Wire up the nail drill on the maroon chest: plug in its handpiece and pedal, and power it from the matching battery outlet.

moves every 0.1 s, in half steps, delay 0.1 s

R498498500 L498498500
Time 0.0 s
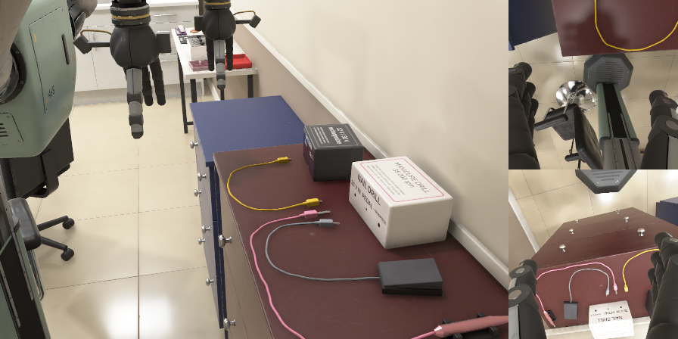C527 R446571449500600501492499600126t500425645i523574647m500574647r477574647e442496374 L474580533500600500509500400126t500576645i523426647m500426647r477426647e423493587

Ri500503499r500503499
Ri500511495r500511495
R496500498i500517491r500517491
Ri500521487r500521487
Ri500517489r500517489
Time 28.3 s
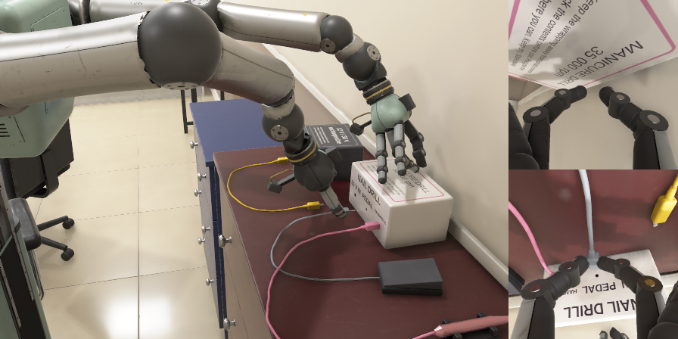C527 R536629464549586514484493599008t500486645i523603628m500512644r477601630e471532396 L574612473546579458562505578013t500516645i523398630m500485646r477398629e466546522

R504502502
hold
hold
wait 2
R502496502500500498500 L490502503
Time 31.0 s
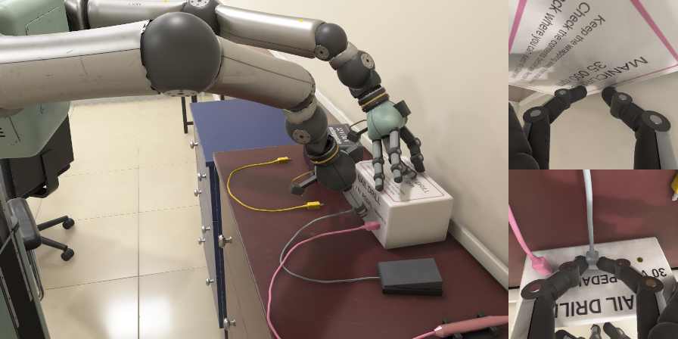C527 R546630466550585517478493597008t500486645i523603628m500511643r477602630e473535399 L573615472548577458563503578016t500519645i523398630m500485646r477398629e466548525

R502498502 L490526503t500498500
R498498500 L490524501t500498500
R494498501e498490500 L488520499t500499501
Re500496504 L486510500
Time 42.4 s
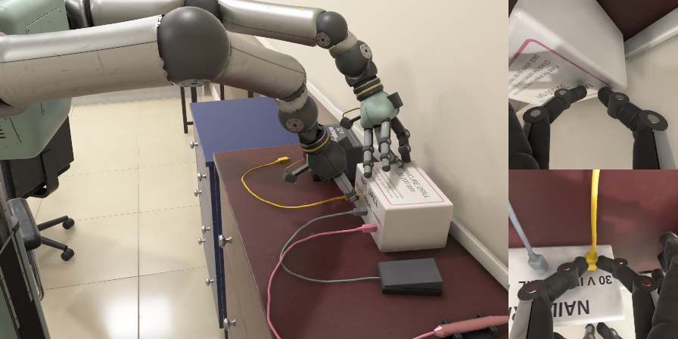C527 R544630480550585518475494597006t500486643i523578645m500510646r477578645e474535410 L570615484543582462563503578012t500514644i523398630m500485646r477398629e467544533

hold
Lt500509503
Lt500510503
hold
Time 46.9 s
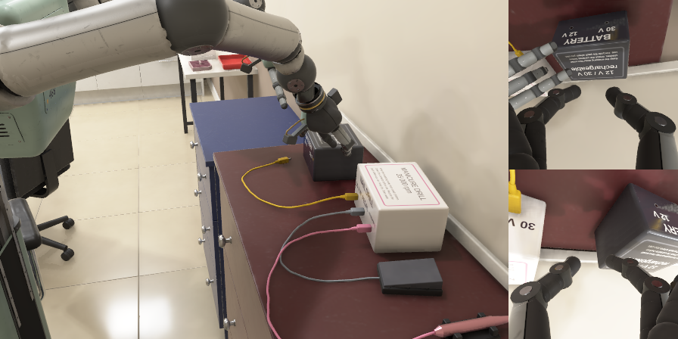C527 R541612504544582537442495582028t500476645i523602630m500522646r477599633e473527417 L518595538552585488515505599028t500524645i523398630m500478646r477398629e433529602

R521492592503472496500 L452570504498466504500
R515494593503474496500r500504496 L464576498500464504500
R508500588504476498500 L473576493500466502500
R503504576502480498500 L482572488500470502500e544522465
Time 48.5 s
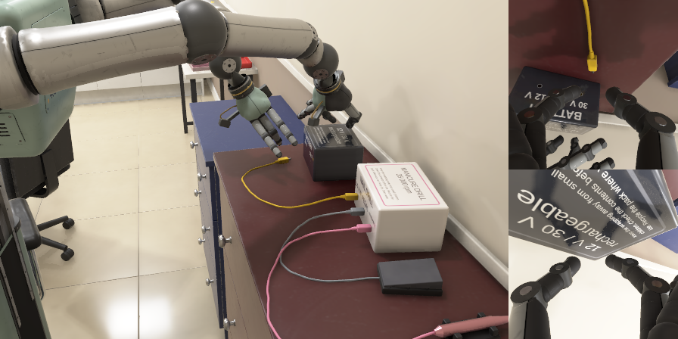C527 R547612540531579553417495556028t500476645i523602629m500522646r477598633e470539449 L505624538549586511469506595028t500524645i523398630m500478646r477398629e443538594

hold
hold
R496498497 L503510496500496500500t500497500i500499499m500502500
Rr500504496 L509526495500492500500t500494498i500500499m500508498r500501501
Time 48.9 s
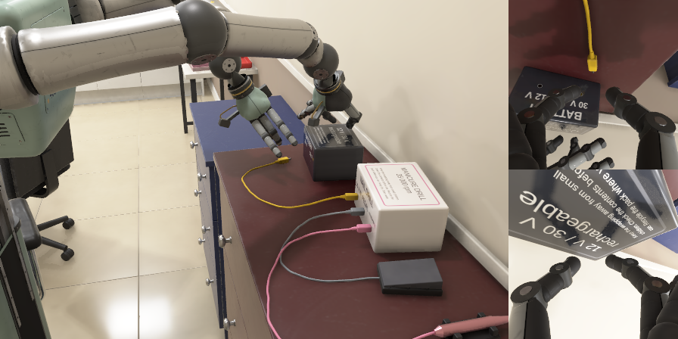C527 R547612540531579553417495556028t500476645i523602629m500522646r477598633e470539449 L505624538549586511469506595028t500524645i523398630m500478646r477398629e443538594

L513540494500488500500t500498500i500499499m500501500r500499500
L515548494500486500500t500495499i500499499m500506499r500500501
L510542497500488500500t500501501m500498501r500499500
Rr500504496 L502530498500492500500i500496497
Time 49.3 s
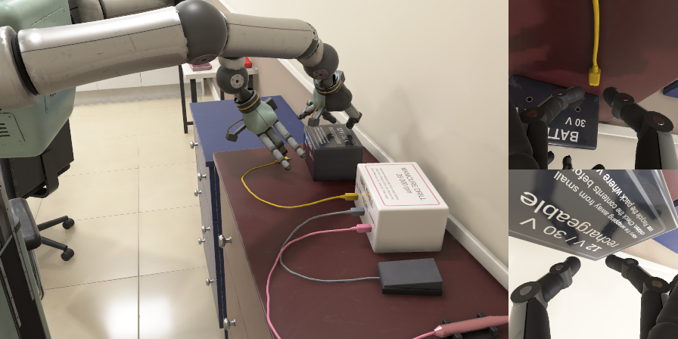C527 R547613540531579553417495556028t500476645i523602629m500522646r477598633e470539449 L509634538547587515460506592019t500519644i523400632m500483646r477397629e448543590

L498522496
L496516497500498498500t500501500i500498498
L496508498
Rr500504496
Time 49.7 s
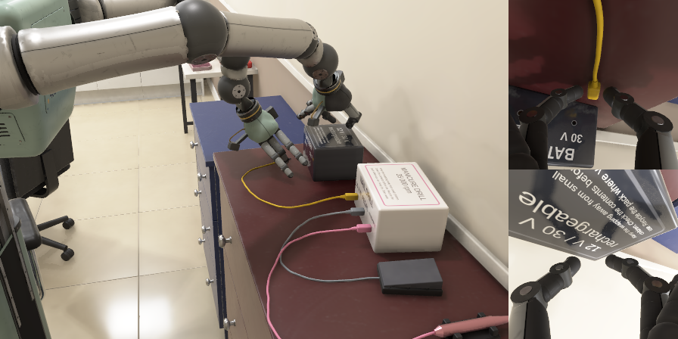C527 R547612540531579553417495556028t500476645i523602629m500522646r477598633e470539449 L509638538548586517457506590022t500520645i523397629m500481646r477398630e449546588

L498504498t500501500
hold
Lt500500501m500501500
Rr500504496 Lt500497501m500505500
R498498496
Lt500496500m500505500
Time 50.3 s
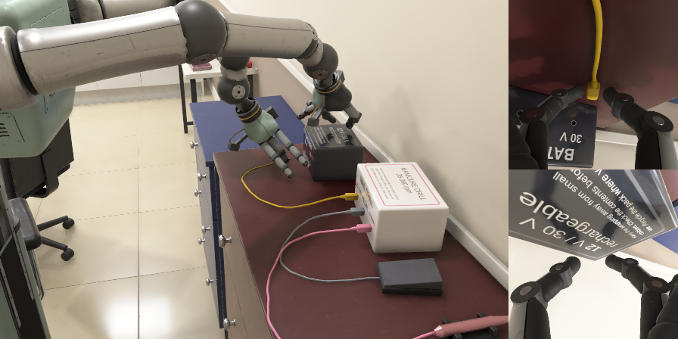C527 R547612540531579553417495556028t500476645i523602629m500522646r477597634e470539449 L509638538548586517457506590020t500520645i523397629m500482647r477398630e449546588

Lt500495500m500505500
Rr500504497 Lt500495500m500505500
Lt500495500m500505500
Lt500494498m500509496
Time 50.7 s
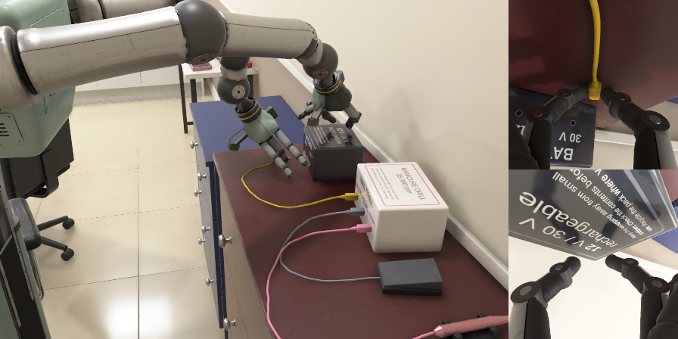C527 R547612540531579553417495556028t500476645i523602629m500522646r477597634e470539449 L509638538548586517457505590012t500517645i523397629m500487647r477398630e449546588

Rr500504496 Lt500481491i500505504m500529484r500502502
Lt500469482i500506505m500543468r500505504
Rr500504497 Lt500466478i500506505m500545463r500508507
Lt500466479i500506505m500546463
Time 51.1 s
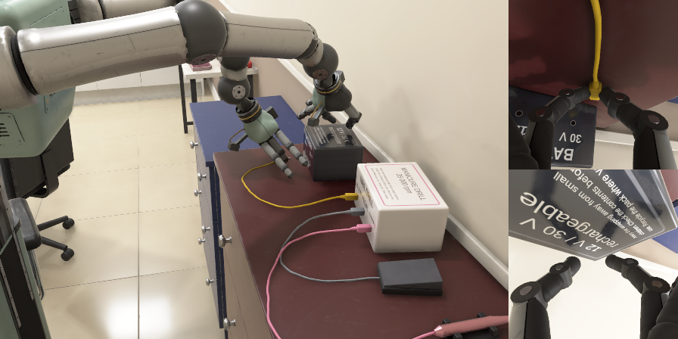C527 R547612540531579553417495556028t500476645i523602629m500522646r477599632e470539449 L509638538548586517457505590007t500515644i523401632m500490646r477400632e449546588

Li500506505r500506505
Rr500501499 Lt500468480i500507505r500507505
Li500507504r500505503
hold
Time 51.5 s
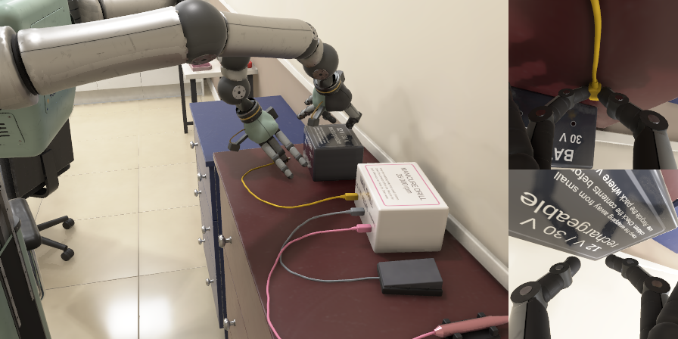C527 R547612540531579553417495556028t500476645i523602629m500522646r477603629e470539449 L509639538548586517457506590007t500514644i523407637m500490646r477408638e449546588

L496500497i500506503
L496490497i500507504m500546462r500497498
L496478497e500486500
L498468496t500470482i500507503m500544466r500496498e498480500
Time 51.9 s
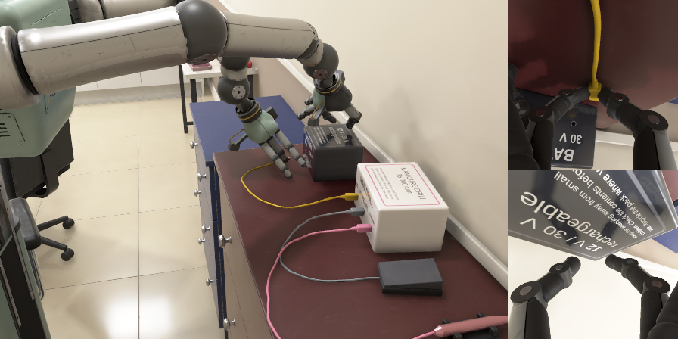C527 R547612540531579553417495556028t500476645i523602629m500522646r477602629e470539448 L509638538547586517457506590007t500514644i523415642m500490646r477415643e449546588

L498464496500502500500t500475487i500506503m500538474r500498499e496480502
L500470498500508500500t500480491i500507503m500531481r500501500
L504478500500516500500t500485494i500506502m500525487r500501500
L508488499500522500500i500502501
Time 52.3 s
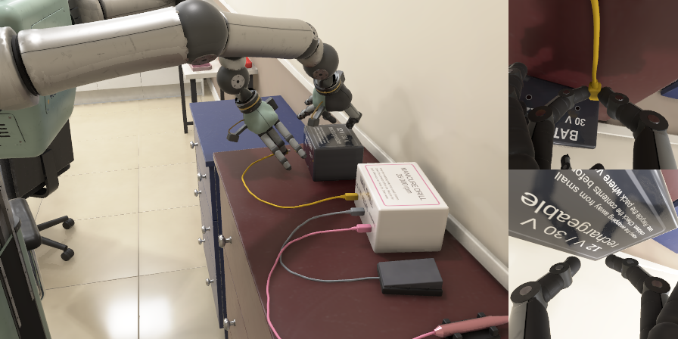C527 R547612540531579553417495556028t500476645i523602629m500522646r477602629e470539448 L509632538548586515460506591007t500514644i523423646m500490646r477414642e448542589

L508496499500526500500i500499500m500524487r500502501
L508500499500530500500i500497499r500504502
L508502499500530500500
L508504499500524498500
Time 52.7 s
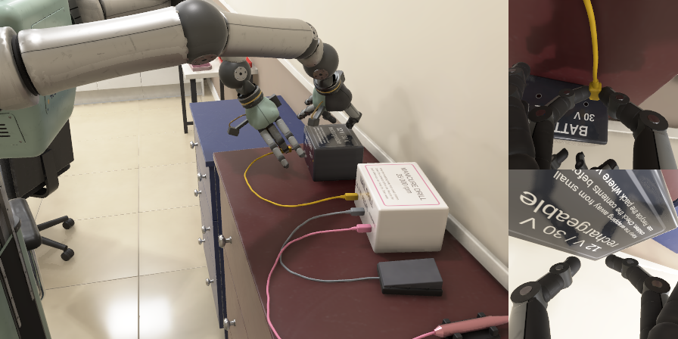C527 R547612540531579553417495556028t500476645i523602629m500522646r477602629e470539449 L511631538550587506478506597008t500515644i523424646m500490646r477416643e443542595

L506504499500518498500i500499499r500502501
L502500498500512500500
L498498498500504500500
hold
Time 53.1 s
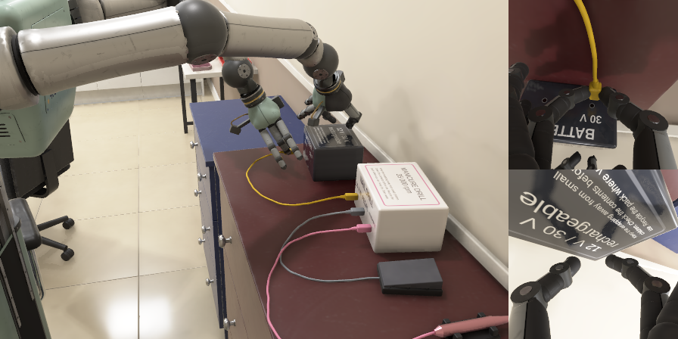C527 R547612540531579553417495556028t500476645i523602629m500522646r477602629e470539448 L513632538550586499492506600008t500515644i523423645m500490646r477419644e439544599

hold
hold
hold
L498498496
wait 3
Li500488494r500487492
Li500480488r500481487
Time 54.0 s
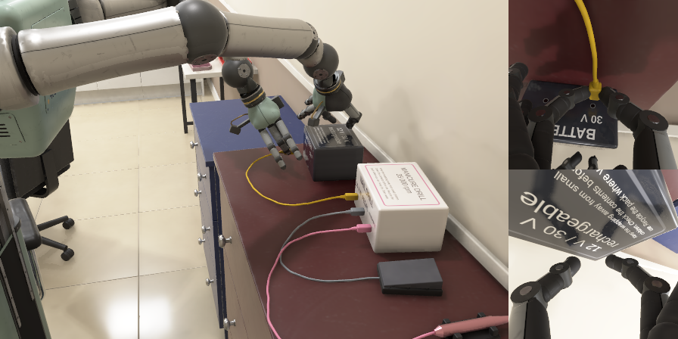C527 R547612540531579553417495556028t500476645i523602629m500522646r477602629e470539448 L513632538551586499492506599008t500515644i523423645m500490646r477419644e439544599

Li500480487r500482487
Li500484488r500487489
Li500490492
hold
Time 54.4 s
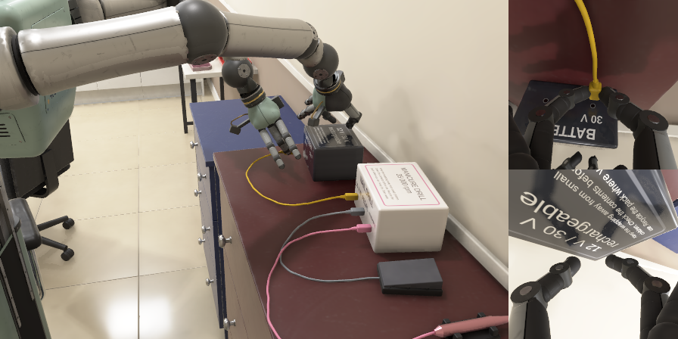C527 R547612540531579553417495556028t500476645i523602629m500522646r477602629e470539448 L513632538551586499492506599008t500515644i523403633m500490646r477401631e439544599

hold
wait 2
R496502497 L502496498500502500500
R496504497 L508494499500504500500
R496504497500498500500 L512494499500506500500
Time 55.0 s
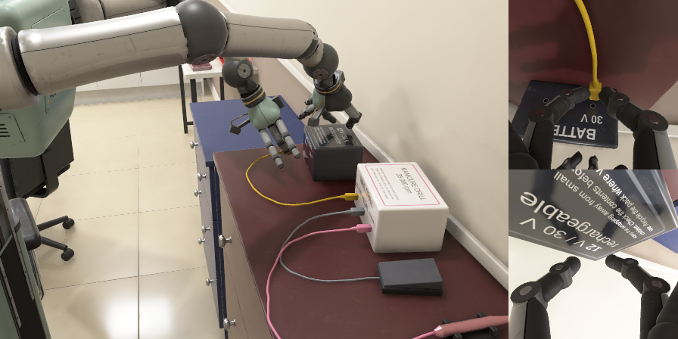C527 R547613540531579553417495556028t500476645i523602629m500522646r477602629e470539448 L513632538550586498493506600008t500515644i523397628m500490646r477398629e439544599

R496504498 L512494499
R496506498 L512496499
R496508497 L510496499e507496493
R495514495 L508498499e507496493
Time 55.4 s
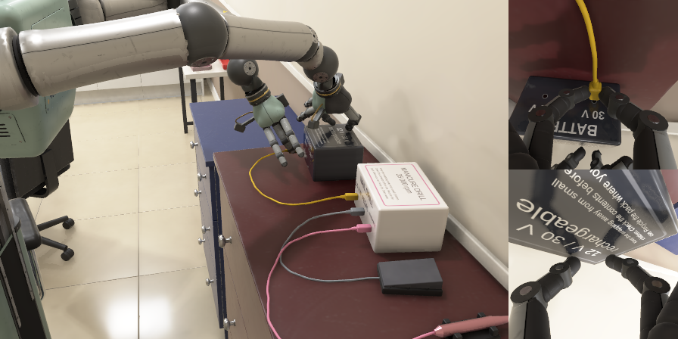C527 R547614540531579553417495556027t500477645i523602629m500522646r477602629e470540449 L516631538550586497495506600008t500515644i523397628m500490646r477398629e440544599

R496520497 L510498499e507500493
R496526497 L510500499e507502493
R494532497t500498501 L512498501
R492534497t500497501 L516498500
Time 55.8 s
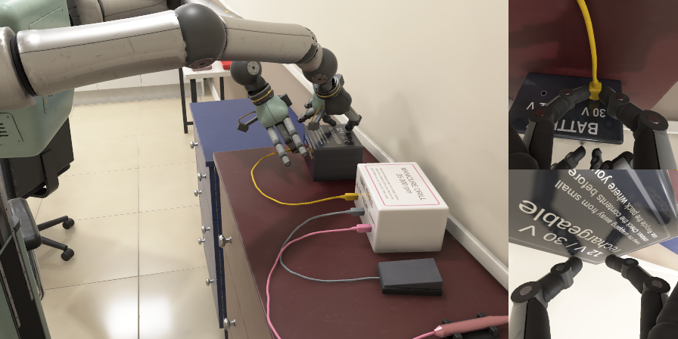C527 R547614540533578553417497556025t500479644i523602629m500522646r477602629e470541449 L518631538550586497495506600008t500515644i523397628m500490646r477398629e441543598

R490536497t500496502 L520498500
R488536497t500496502 L522500501
R486536498t500496502 L526500501
Rt500497502 L526500501
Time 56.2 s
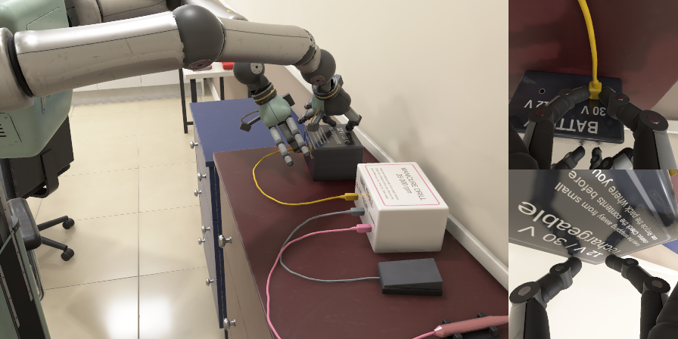C527 R547615540534577553417498556027t500477644i523602629m500522646r477602629e470541449 L519631538550587497495506600008t500515644i523397628m500490646r477398629e441543597

R485536496t500498502 L522500499
L520498500500500498500
Rt500500502
hold
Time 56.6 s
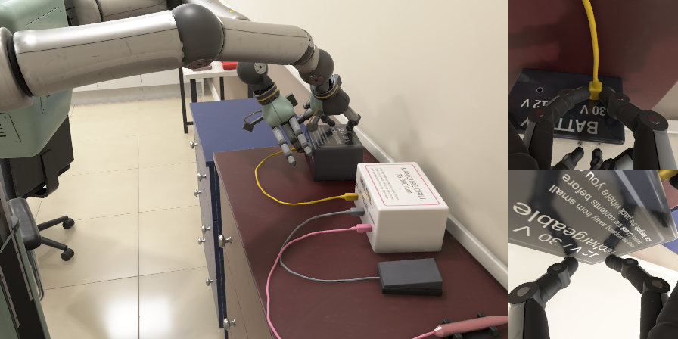C527 R547614540535577553417499556031t500473645i523602629m500522646r477602629e470541448 L521631539549587497496506600008t500515644i523397628m500490646r477398629e442544596

Rt500503501
hold
Rt500505500
Rt500506500
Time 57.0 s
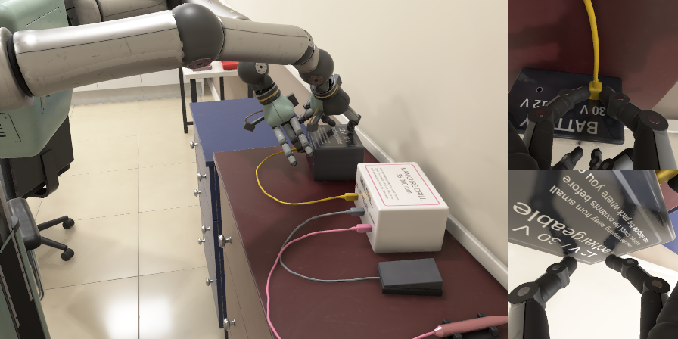C527 R547614540535577553417499556032t500472646i523602629m500522646r477602629e470540448 L522631539550587497496506600008t500515644i523397628m500490646r477398629e442544596

Rt500507500 L512498497
R488534497 L504498498
R488530499t500508499 L498498496
R488526499t500508499 L494498497
R488520501 L492498499
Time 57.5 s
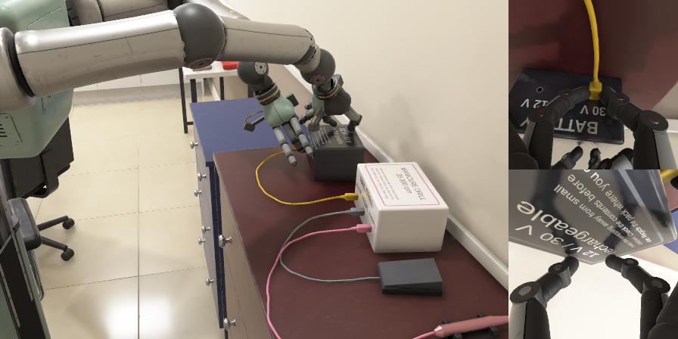C527 R548614539535577553417499556029t500475646i523602629m500522646r477602629e470540448 L522631539550586497496506600008t500515645i523397628m500490646r477398629e442544596

R486512502 L494498499
R486502502
R486488502 L498498498
R488478501t500505499 L500498498
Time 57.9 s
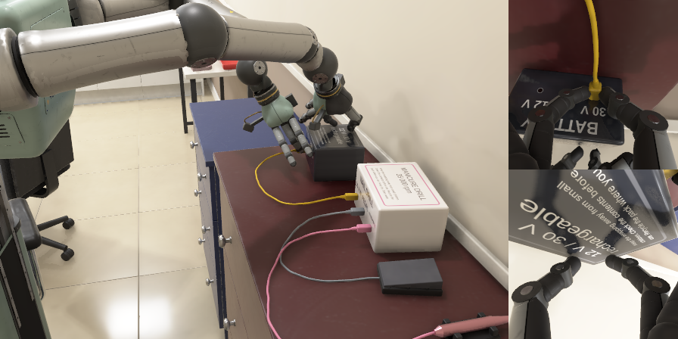C527 R548614539533579552417497556027t500477646i523602629m500522646r477602629e470540448 L521631539550586497496506600008t500515645i523397628m500490646r477398629e441544597

R496478497t500500499 L500496498
R497490494502500502500t500497500
Rt500496500
hold
